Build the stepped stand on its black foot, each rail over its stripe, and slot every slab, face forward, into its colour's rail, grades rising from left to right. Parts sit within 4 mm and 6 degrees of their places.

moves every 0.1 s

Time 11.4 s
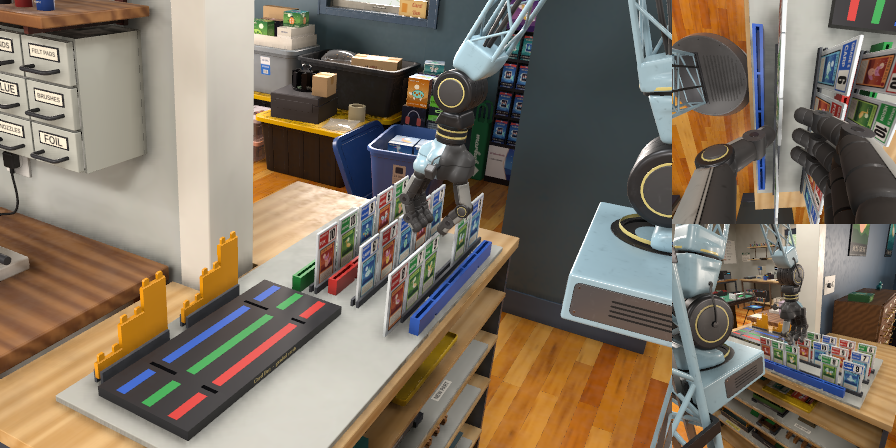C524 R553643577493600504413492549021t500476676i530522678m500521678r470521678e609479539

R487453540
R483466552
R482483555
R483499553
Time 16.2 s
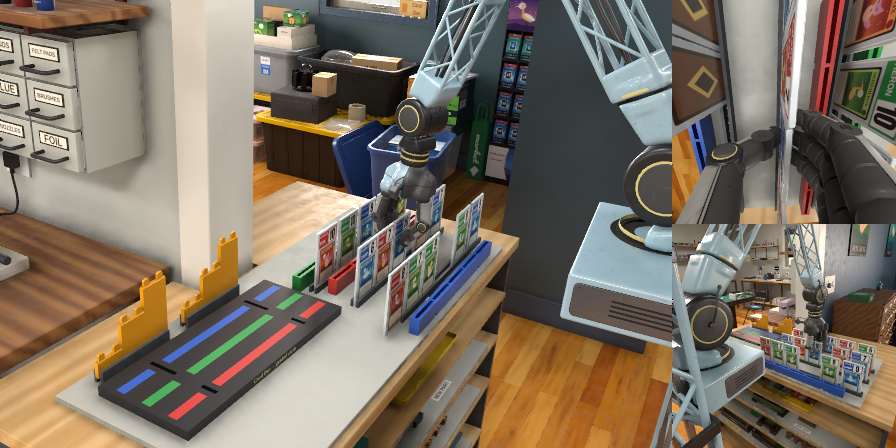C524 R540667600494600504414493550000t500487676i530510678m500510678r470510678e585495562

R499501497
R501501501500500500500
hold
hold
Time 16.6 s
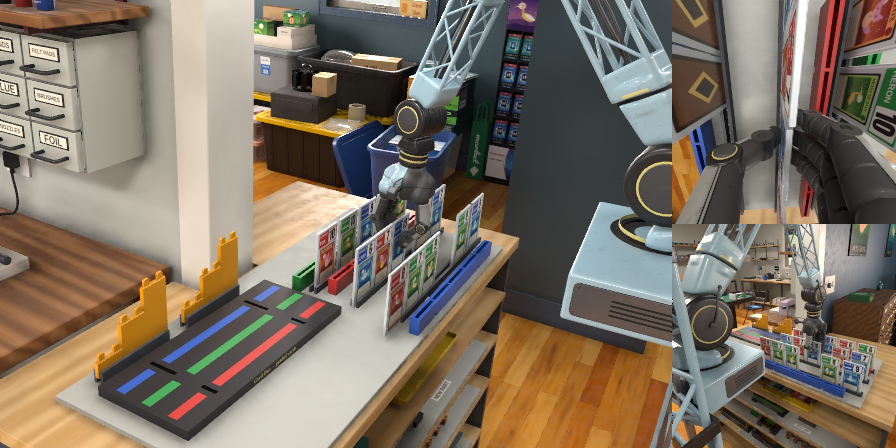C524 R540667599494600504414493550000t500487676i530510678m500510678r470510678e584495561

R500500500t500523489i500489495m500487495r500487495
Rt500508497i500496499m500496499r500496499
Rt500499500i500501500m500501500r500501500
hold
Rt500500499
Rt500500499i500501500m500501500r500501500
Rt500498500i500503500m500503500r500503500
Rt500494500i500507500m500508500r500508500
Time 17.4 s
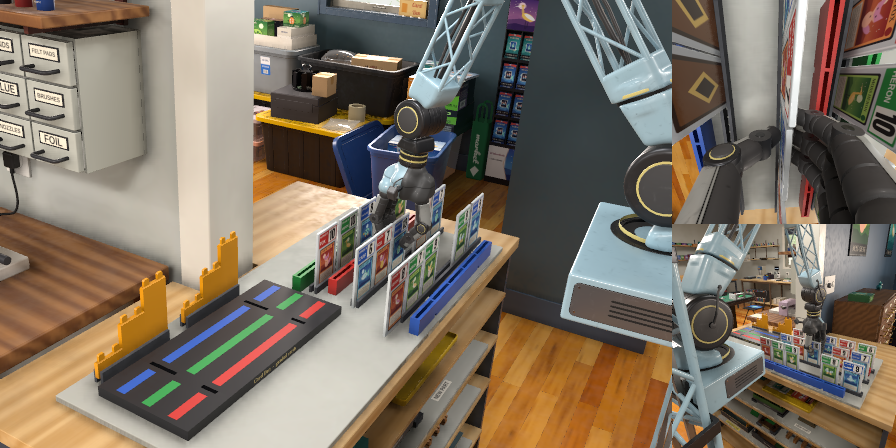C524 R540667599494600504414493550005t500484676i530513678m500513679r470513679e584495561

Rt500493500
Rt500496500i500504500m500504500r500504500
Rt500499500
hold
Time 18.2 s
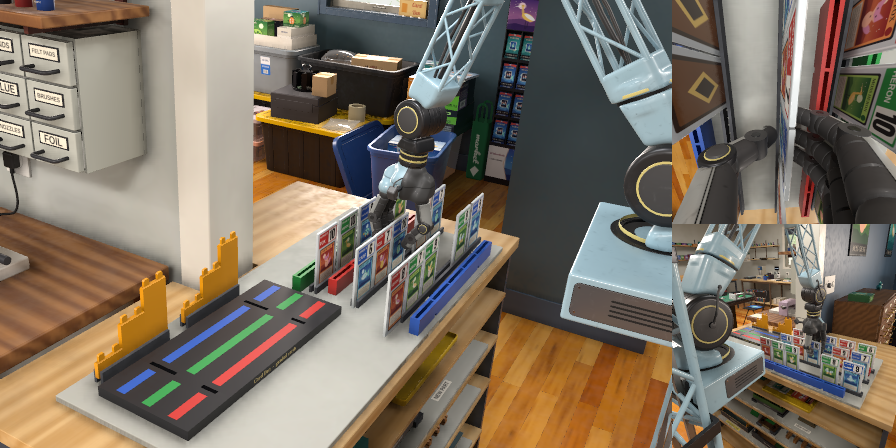C524 R540667599494600504414493550016t500479676i530518678m500519678r470519679e584495561

R500473500
R500454500
R499441501
R493436507
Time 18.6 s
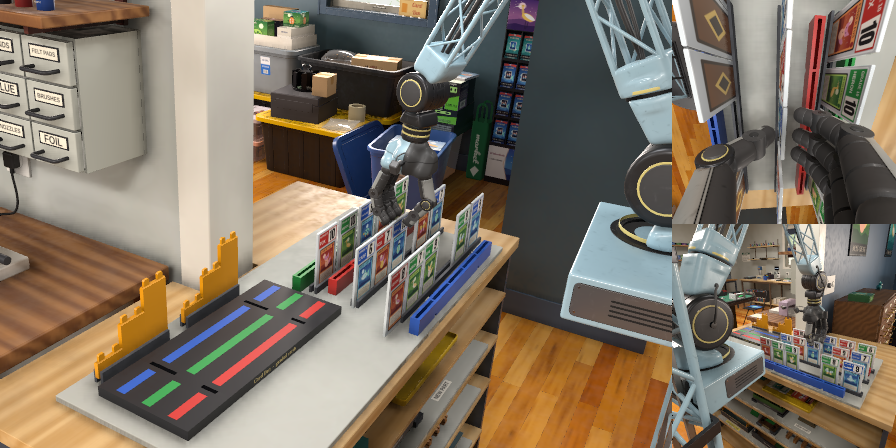C524 R539650600494600504414492550022t500476676i530521678m500521679r470521679e595486552

R486441516
R474461530
R465484540
R465511541
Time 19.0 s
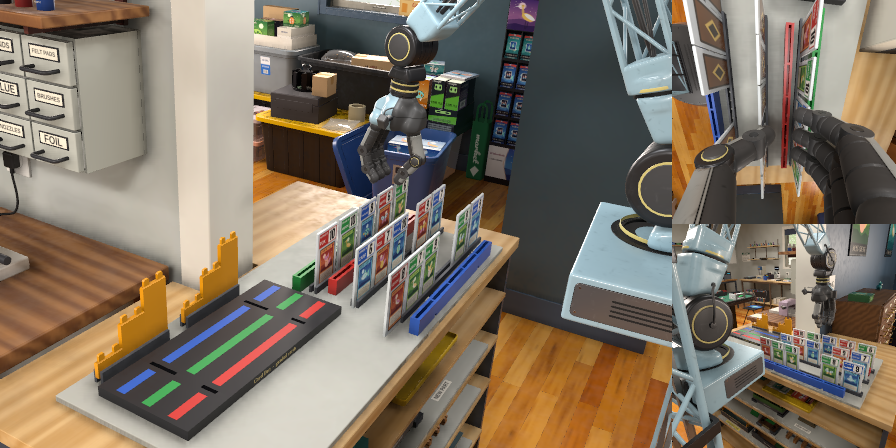C524 R530633611494600504414493550022t500476676i530521678m500522679r470522679e598485551

R472529533
R484534518
R493529507
R499518501
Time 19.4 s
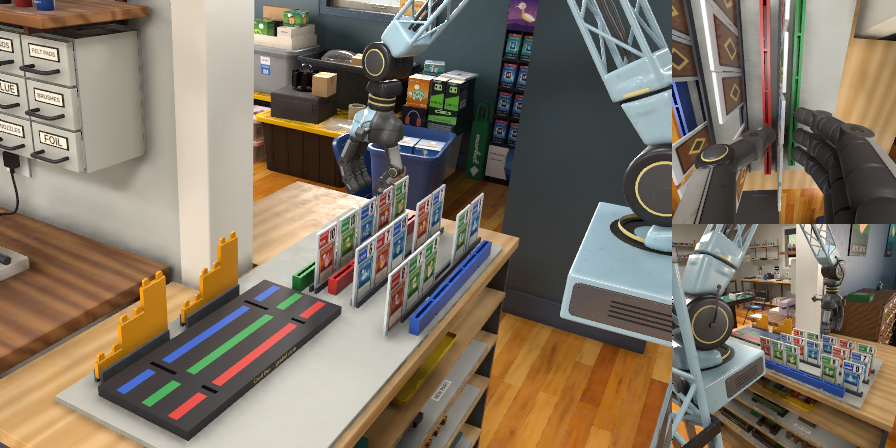C524 R523644620495600503414494550022t500476676i530521678m500522679r470522679e587493561

R501509500
hold
hold
hold
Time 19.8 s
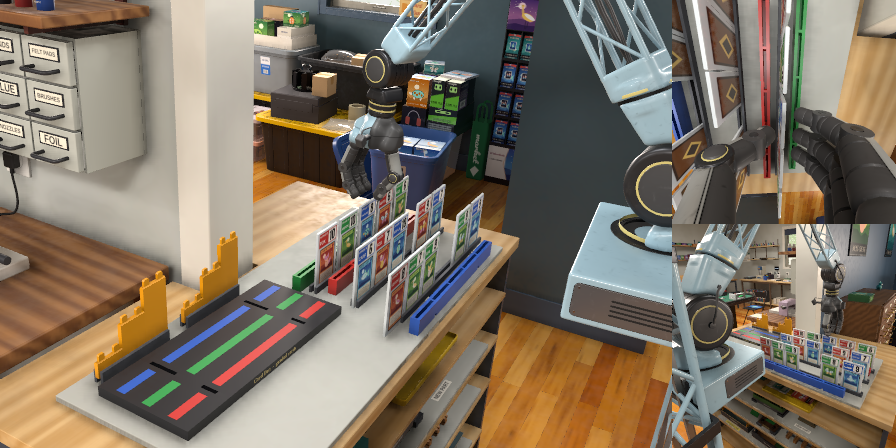C524 R523647620494600504414493550022t500476676i530521678m500522679r470522679e586494562

R500511499
R500523499500499500500t500502500i500498500m500497500r500497500
R500537499t500505500i500495500m500495500r500495500
R500542500t500508498i500496499m500495499r500495499
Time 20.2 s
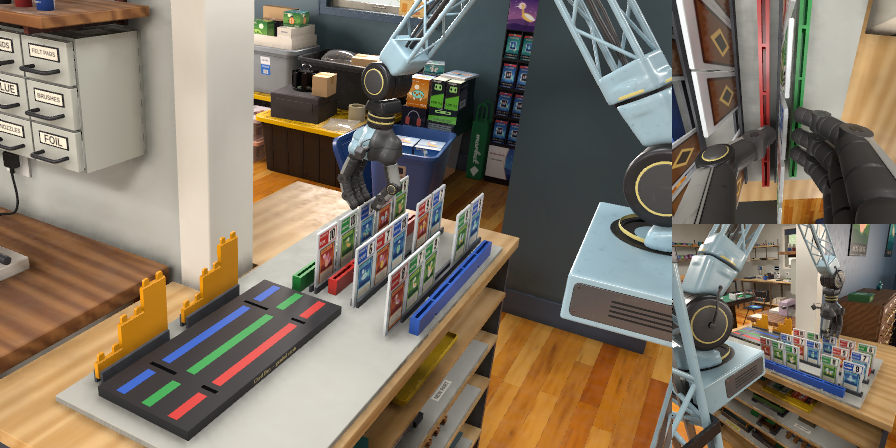C524 R523656620494600503413493549018t500478676i530520678m500519679r470519679e582498566

R500536500t500501500i500499500m500498500r500498500
R500525500t500502500i500497500m500497500r500497500
R501512500t500503501i500496500m500495500r500495500
R501504500i500495500m500494500r500494500
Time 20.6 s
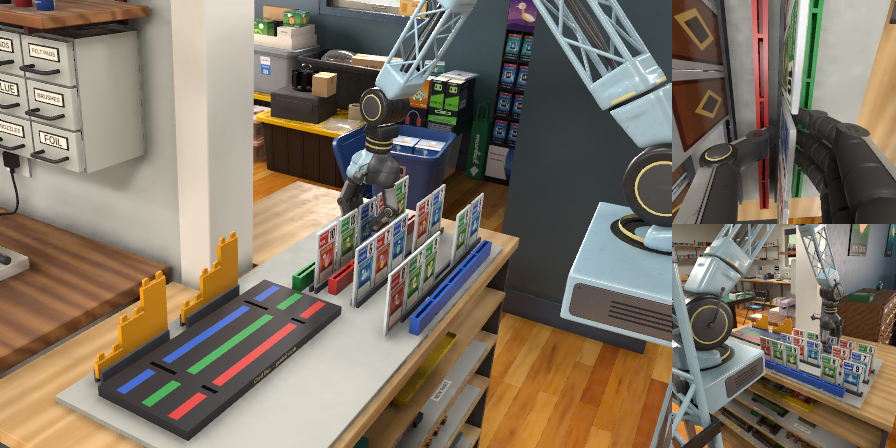C524 R523668620494600503413493549010t500482676i530516678m500515678r470515678e576504570

Rt500505500i500495500m500494500r500494500
Rt500505500i500495500m500494500r500494500
Rt500501500i500495500m500495500
Rt500502499i500498500m500498499r500498499
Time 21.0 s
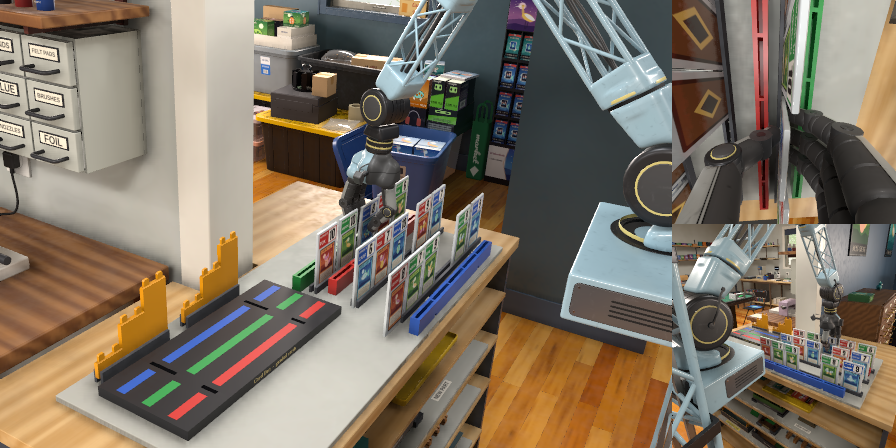C524 R523668620494600504413493549003t500484677i530511678m500510679r470510679e577504570

Rt500514493i500494497m500493496r500492496
Rt500526487i500489495m500487494r500487494
Rt500531482i500486493m500484492r500484492
Rt500530483r500484492
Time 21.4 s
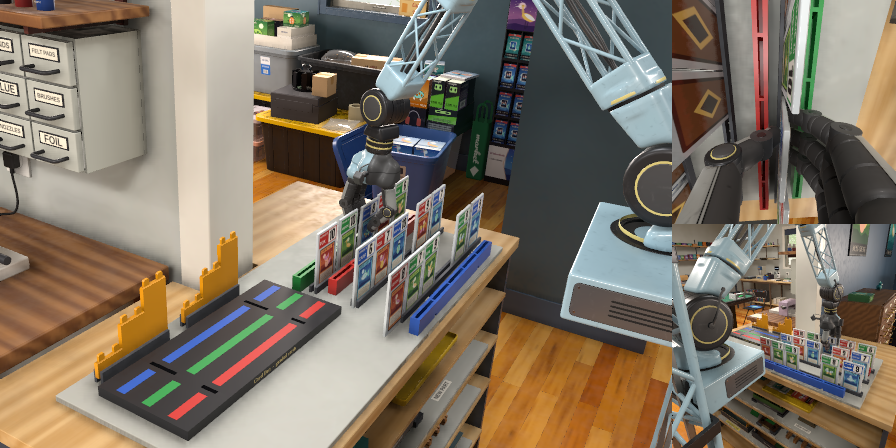C524 R523668620494600504413493549000t500486676i530509678m500509678r470509678e576504571

Ri500486493
Rt500529484
Rm500484493
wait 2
R503499505
R506499511
R509499516
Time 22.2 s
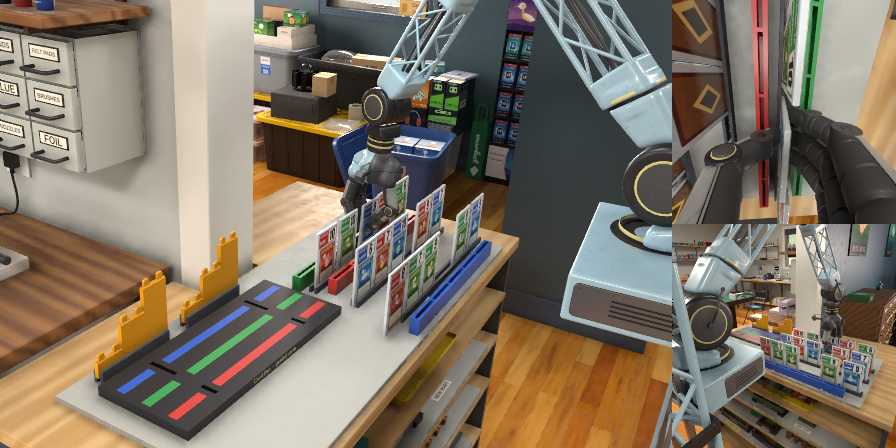C524 R524668622494600504413493549000t500486675i530509677m500509678r470509678e577504572

R510500518
R509500516
R507499513
R504499507
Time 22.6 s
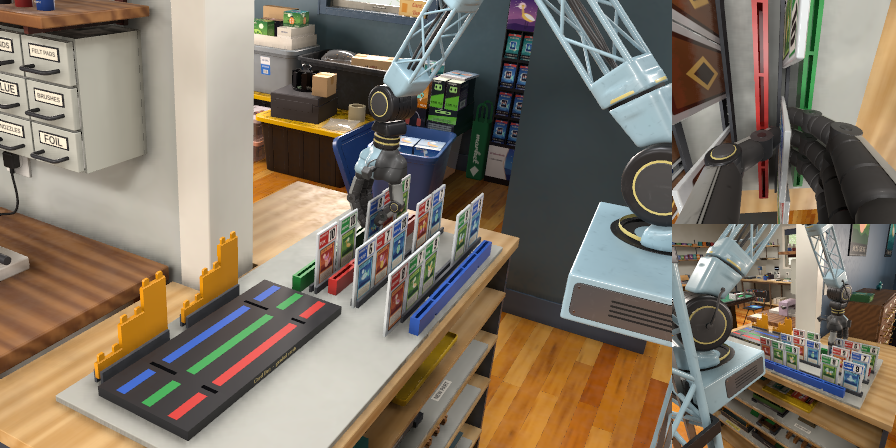C524 R528667628494600503413493549000t500486675i530509677m500509678r470509678e580504576

R501500501
R496500492
R492500484
R489500478
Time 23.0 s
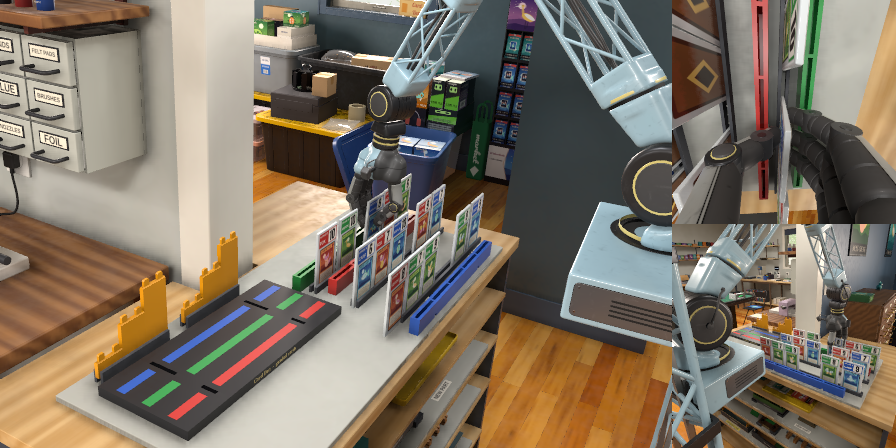C524 R527667626494600503413493549000t500486675i530509677m500509678r470509678e579504574

R487500476
R486499475
R487499474
R487500474
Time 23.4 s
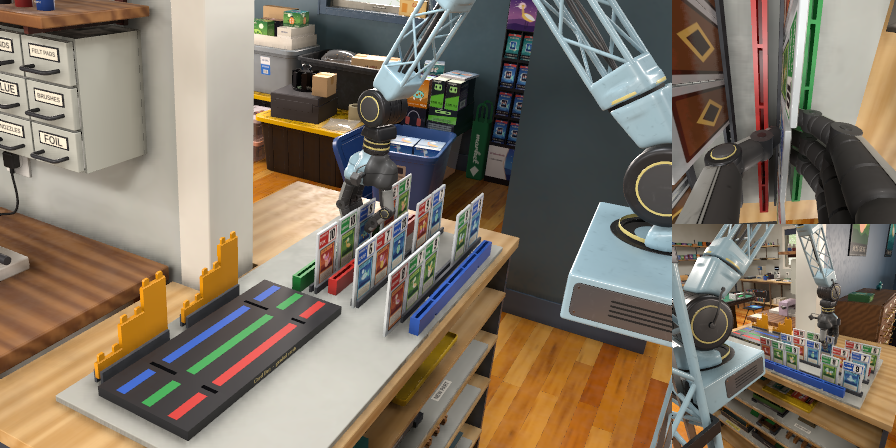C524 R521667616494600504413493549000t500486675i530509677m500509678r470509678e575503568

R487500475
R488500478
R490499483
R495500491
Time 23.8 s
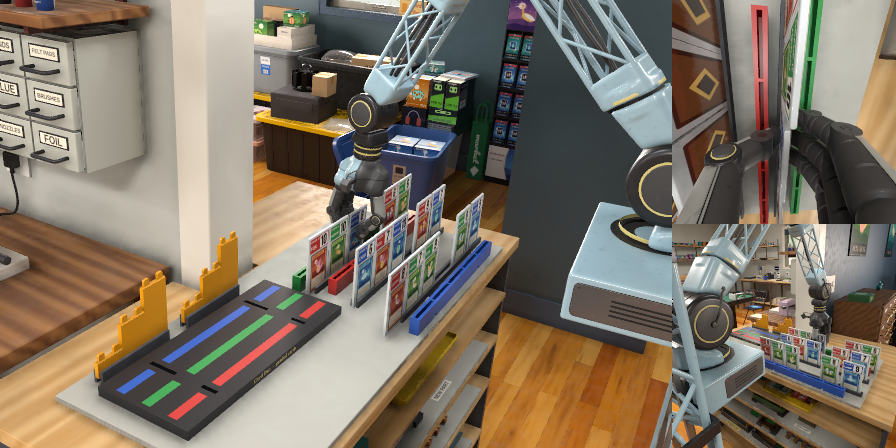C524 R516668607494600504413493549000t500486675i530509677m500509678r470509678e572503562

hold
hold
hold
R500500500
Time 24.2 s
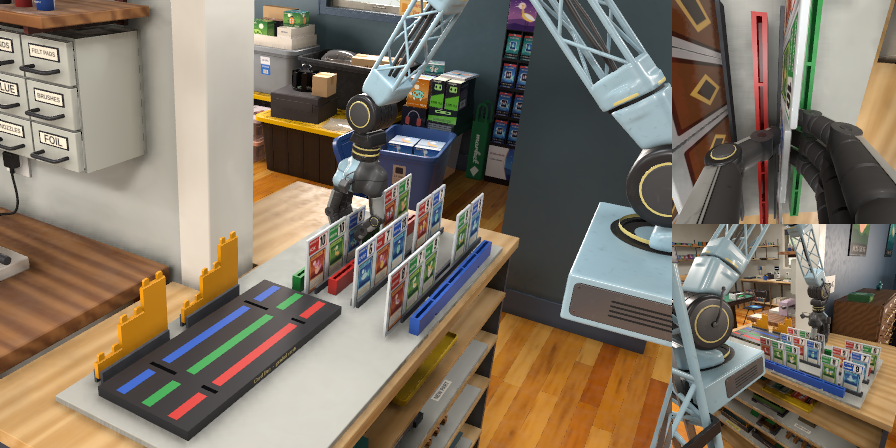C524 R515668606494600504413493549000t500486675i530509677m500509678r470509678e572503562

hold
Rt500522489i500489495m500488495r500488495
Rt500508497i500496499m500496499r500496499
Rt500499500i500501500m500501500r500501500
hold
Rt500500499
Rt500500499i500501499m500501499r500501499
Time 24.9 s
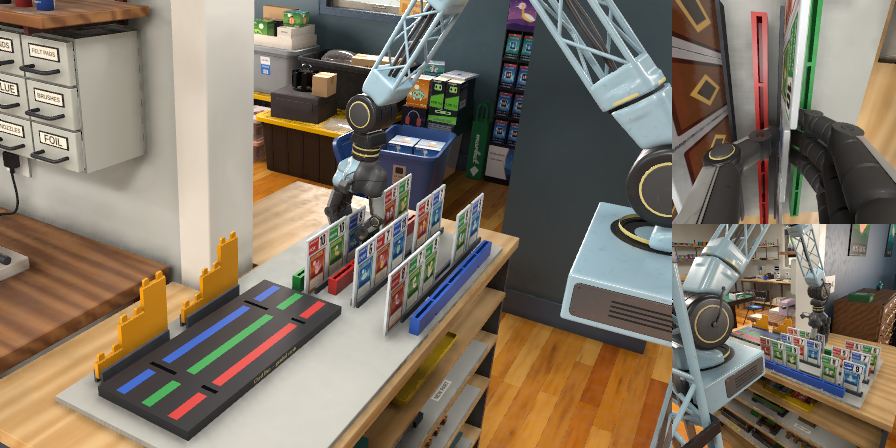C524 R515668606494600504413493549004t500484676i530511678m500511678r470511678e572503562

Rt500498500i500503500m500503500r500503500
Rt500494500i500507500m500508500r500508500
Rt500494500
Rt500496500
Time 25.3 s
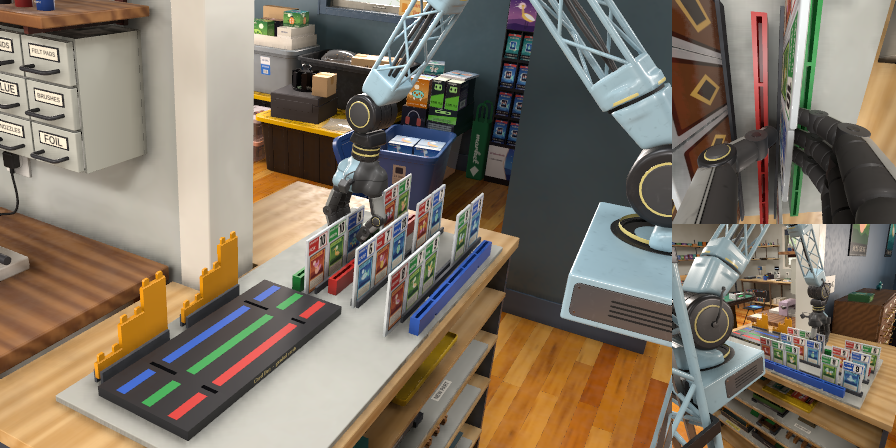C524 R515668606494600504413493549016t500479676i530517678m500518678r470518678e572503562

Rt500499500
Rt500501500
hold
hold
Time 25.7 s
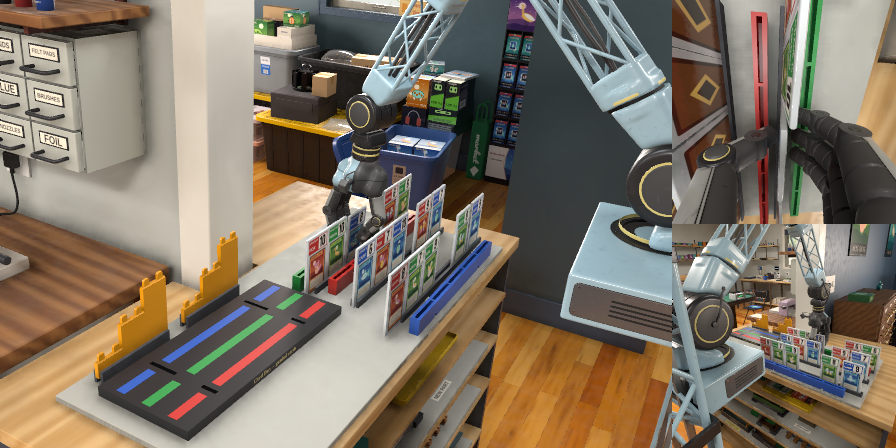C524 R515668606494600504413493549017t500479676i530518678m500519678r470519678e572503562

R500488500t500497500i500503500m500503500r500503500
R500475500
R500457499m500502500
R498446497t500499500e525475476
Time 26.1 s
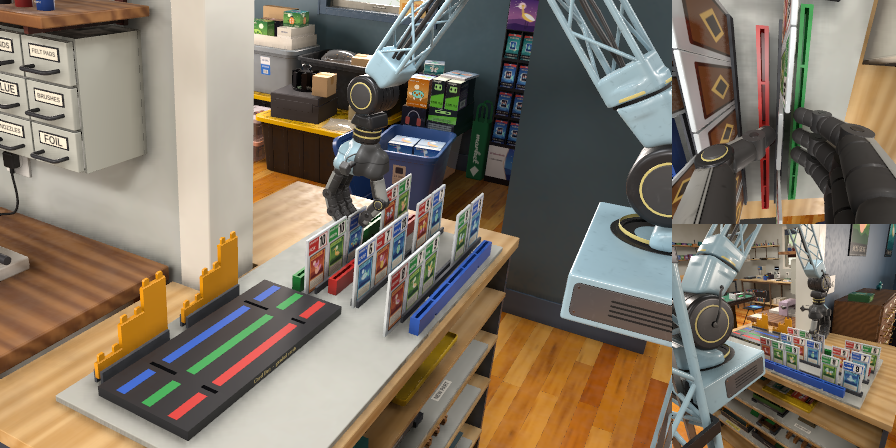C524 R515655606494600504413493549022t500476676i530521678m500521678r470521678e577498558

R489443487
R477448473
R466460462
R458471455
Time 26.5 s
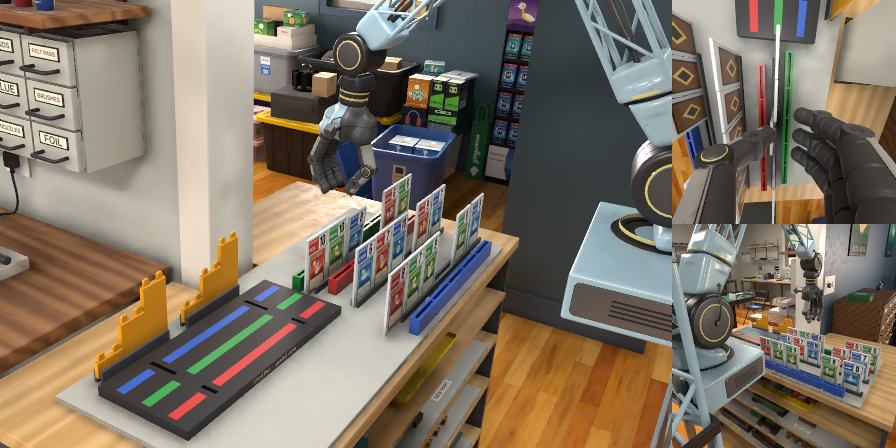C524 R504635594494600504413493549022t500476676i530521678m500521678r470522678e584490546

R455480450
R453486448
R453490448500500501500
R453493449
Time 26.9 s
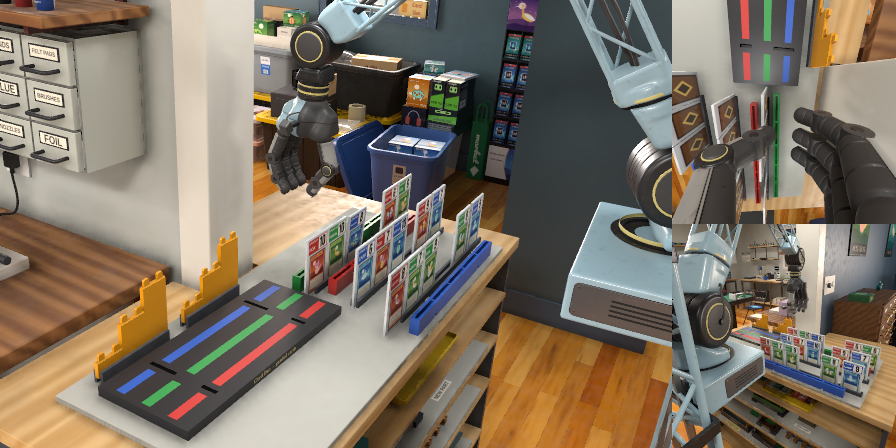C524 R483629573494600504413492549022t500476676i530521678m500521678r470522678e578492537

R454494448
R454496448
R453496448
R453496449
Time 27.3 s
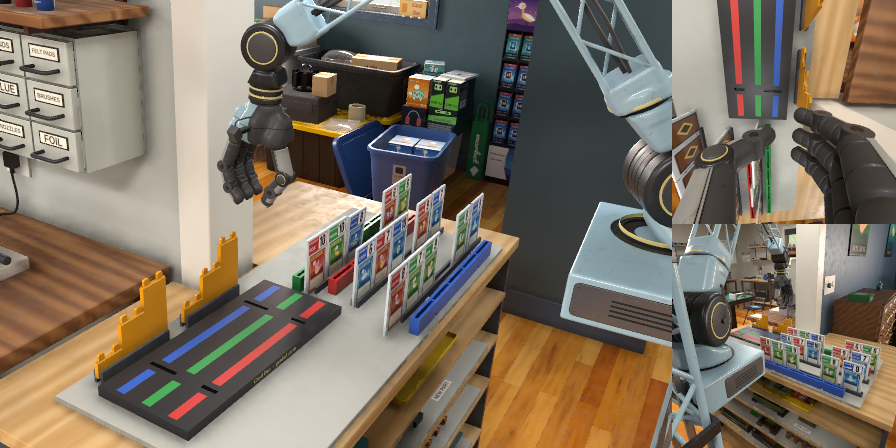C524 R463627552494600504413492549022t500476676i530521678m500521678r470522678e567498528

R453496449500500501500
R453497448
R453500448500500502500
R453503449
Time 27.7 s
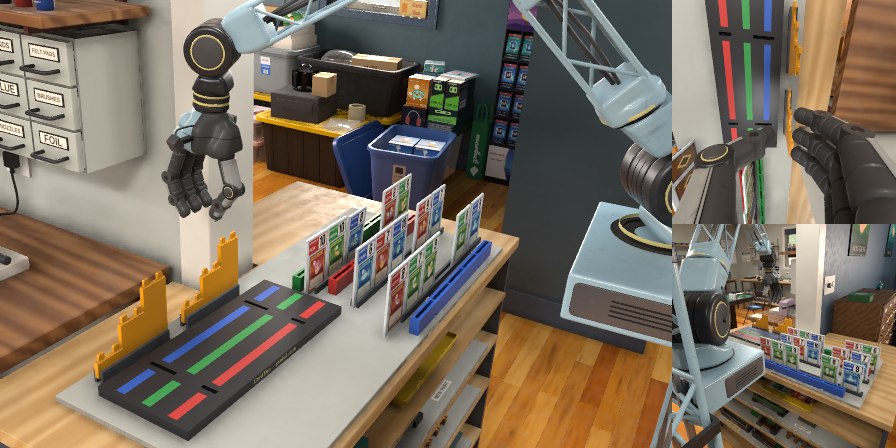C524 R442626530493600505414491550022t500476676i530521678m500521678r470522678e555508519

R454508449
R455514451
R461526457
R469534467
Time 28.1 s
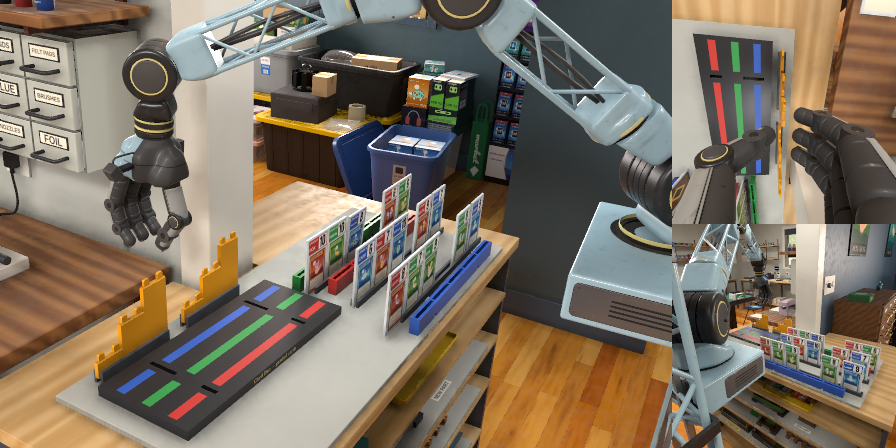C524 R424634511493600505414491550022t500476676i530521678m500521678r470522678e541525511

R482534481
R492527493
R499516500
R501507501
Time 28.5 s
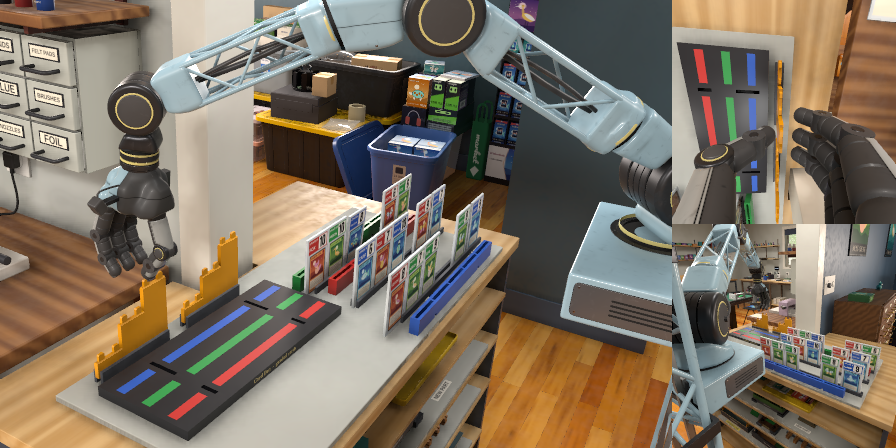C524 R421644508492600505414491550022t500476676i530521678m500521678r470522678e535534508

hold
hold
hold
hold
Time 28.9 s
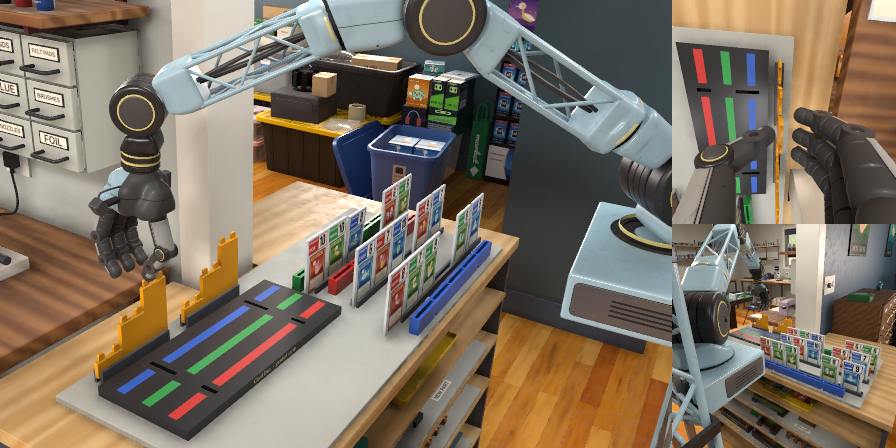C524 R421644508492600505414491549022t500476676i530521678m500521678r470522678e535534508

R500508499
R500518498500501500500
R500531498
R500538499t500501500i500499500m500498500r500498500
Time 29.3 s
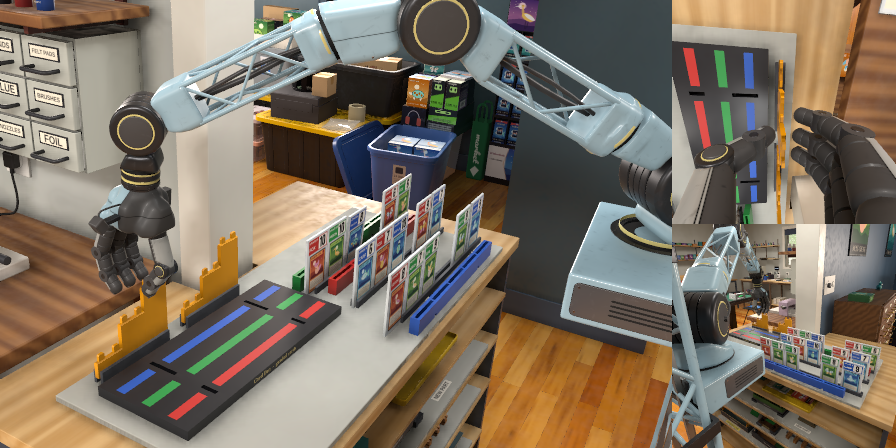C524 R421654507492600505414491550022t500476676i530521678m500521678r470522678e534537508

R500539500i500500501m500499500r500499500
R500537501t500507498i500497500m500496499r500496499
R500529501t500501500i500499500m500498500r500498500
R500520500t500503501i500496500m500496500r500496500
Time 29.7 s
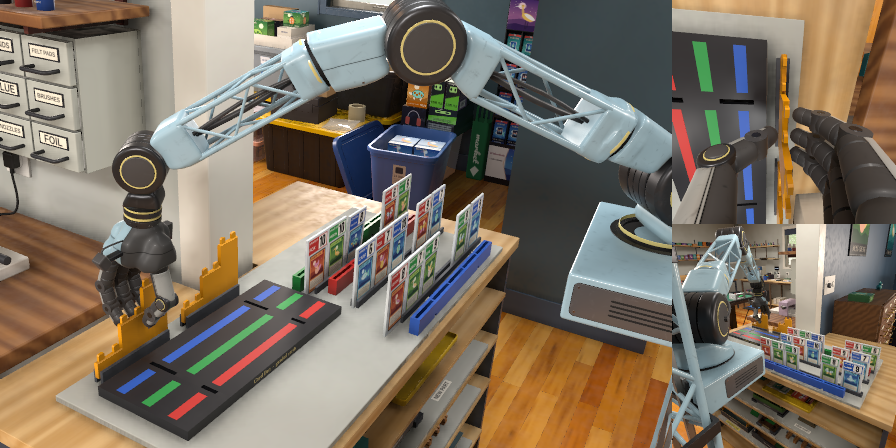C524 R421668507492600505414491550016t500479675i530520678m500518678r470519678e530545507

R500509500t500503501i500495500m500496500r500496500
Rm500495500r500495500
Rt500505500i500495500m500495500r500495500
Rt500505500i500495500m500495500r500495500
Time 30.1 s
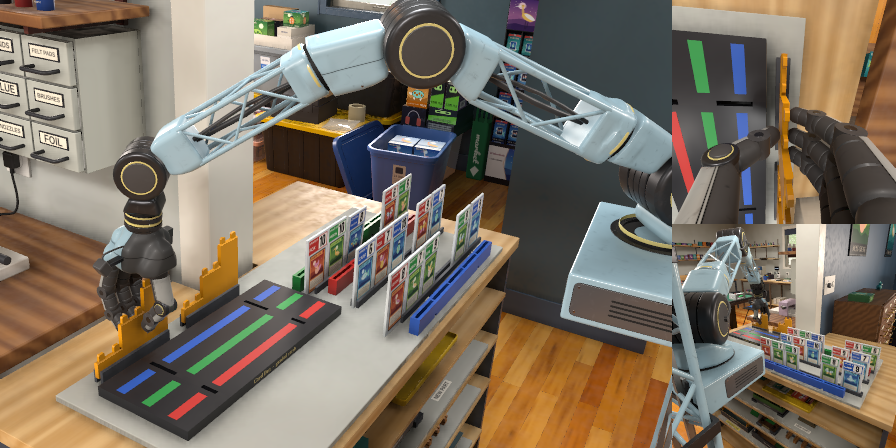C524 R421669507492600505414491550007t500483676i530514678m500513678r470513678e529546507

Rt500505500i500495500m500495500r500495500
Rt500500499i500495500m500500499r500500499
Rt500508496i500496498m500496498r500496498
Rt500519491i500491496m500490496r500490496
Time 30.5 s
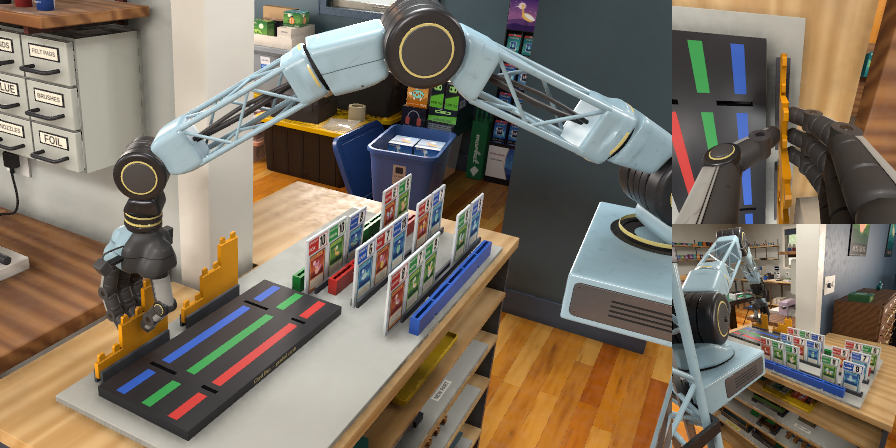C524 R421670507492600505414491550004t500484676i530511678m500512678r470512678e529546507

Rt500529485i500486494m500485494r500484494
Rt500530484i500485493m500484493r500484493
hold
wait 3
R500498500
